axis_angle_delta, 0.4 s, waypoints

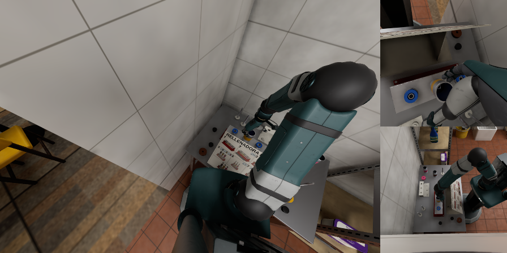R 458 -120 233, 9 -59 -80, -14 79 -60, 92, tips 15 -6 125, 24 100 125, 8 102 125. Base. Camera 5 190 931, 49 12 -86, 24 -97 0

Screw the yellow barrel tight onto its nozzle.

position: -0.3 1.0 0.0; rotation: 0.00 -0.01 -1.00 53.2; gripper: 8.9; index: 0.0 -0.1 0.1; middle: -0.2 -0.6 0.1
base: 0.0 0.0 0.0
